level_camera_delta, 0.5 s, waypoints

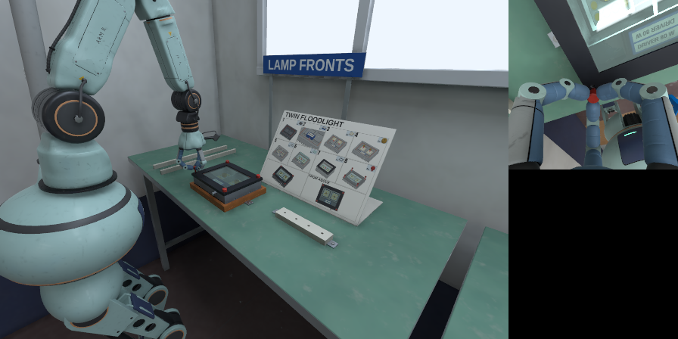R -224 369 822, 0 100 1, -21 1 -98, 11, tips 0 -14 132, 12 6 132, -12 7 132. Base. Camera 450, 0 41 91, 100 1 0

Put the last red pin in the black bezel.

R499511500500500500489t500502499i497498498m504498498 B500500500
